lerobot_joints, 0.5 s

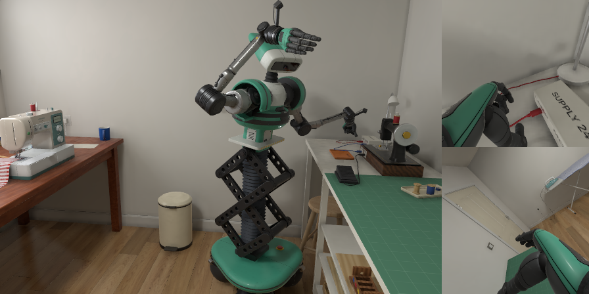R joints 38 91 28 120 63 -86 127, 425 -420 621, 94 27 -20, 26 -96 -9, 96, tips 15 -12 123, 21 106 124, 4 106 125, -13 107 122, -28 104 102. L joints 2 39 51 81 -3 -79 80, 267 801 60, 30 20 -93, 53 -85 -1, 29, tips 16 -17 109, 16 -76 109, 6 -44 72, -10 -40 63, -21 -39 57. Torso joints 254. Base. Camera 885 -1579 555, -57 78 -25, 81 59 1
{"right_j1.pos": 37.8, "right_j2.pos": 90.8, "right_j3.pos": 27.5, "right_j4.pos": 120.2, "right_j5.pos": 63.1, "right_j6.pos": -86.1, "right_j7.pos": 127.2, "right_grip.pos": 100, "right_thumb_x.pos": 15.0, "right_thumb_y.pos": -12.0, "right_thumb_z.pos": 123.1, "right_index_x.pos": 21.1, "right_index_y.pos": 105.6, "right_index_z.pos": 124.2, "right_middle_x.pos": 4.0, "right_middle_y.pos": 106.3, "right_middle_z.pos": 125.3, "right_ring_x.pos": -12.5, "right_ring_y.pos": 106.7, "right_ring_z.pos": 121.6, "right_little_x.pos": -28.1, "right_little_y.pos": 104.4, "right_little_z.pos": 102.2, "left_j1.pos": 1.8, "left_j2.pos": 38.8, "left_j3.pos": 51.1, "left_j4.pos": 81.3, "left_j5.pos": -2.9, "left_j6.pos": -79.2, "left_j7.pos": 79.9, "left_grip.pos": 30, "left_thumb_x.pos": 16.4, "left_thumb_y.pos": -16.6, "left_thumb_z.pos": 109.1, "left_index_x.pos": 16.4, "left_index_y.pos": -76.2, "left_index_z.pos": 109.1, "left_middle_x.pos": 5.9, "left_middle_y.pos": -44.0, "left_middle_z.pos": 72.2, "left_ring_x.pos": -9.7, "left_ring_y.pos": -40.2, "left_ring_z.pos": 63.2, "left_little_x.pos": -21.2, "left_little_y.pos": -39.1, "left_little_z.pos": 56.6, "t1.pos": 253.6, "forward.pos": 0.0, "left.pos": 0.0, "turn_left.pos": 0.0}

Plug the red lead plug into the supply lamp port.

{"right_j1.pos": 37.8, "right_j2.pos": 91.0, "right_j3.pos": 27.5, "right_j4.pos": 120.1, "right_j5.pos": 63.2, "right_j6.pos": -86.0, "right_j7.pos": 127.3, "right_grip.pos": 100, "right_thumb_x.pos": 14.9, "right_thumb_y.pos": -12.0, "right_thumb_z.pos": 123.1, "right_index_x.pos": 21.1, "right_index_y.pos": 105.6, "right_index_z.pos": 124.3, "right_middle_x.pos": 3.9, "right_middle_y.pos": 106.3, "right_middle_z.pos": 125.3, "right_ring_x.pos": -12.6, "right_ring_y.pos": 106.7, "right_ring_z.pos": 121.6, "right_little_x.pos": -28.1, "right_little_y.pos": 104.3, "right_little_z.pos": 102.2, "left_j1.pos": -10.3, "left_j2.pos": 29.4, "left_j3.pos": 66.2, "left_j4.pos": 105.5, "left_j5.pos": 2.2, "left_j6.pos": -90.4, "left_j7.pos": 71.6, "left_grip.pos": 39, "left_thumb_x.pos": 14.6, "left_thumb_y.pos": -11.2, "left_thumb_z.pos": 112.7, "left_index_x.pos": 15.3, "left_index_y.pos": -82.3, "left_index_z.pos": 114.1, "left_middle_x.pos": 6.5, "left_middle_y.pos": -43.2, "left_middle_z.pos": 73.6, "left_ring_x.pos": -9.7, "left_ring_y.pos": -40.5, "left_ring_z.pos": 66.1, "left_little_x.pos": -21.3, "left_little_y.pos": -39.1, "left_little_z.pos": 59.2, "t1.pos": 253.3, "forward.pos": 0.1, "left.pos": 0.0, "turn_left.pos": 0.0}
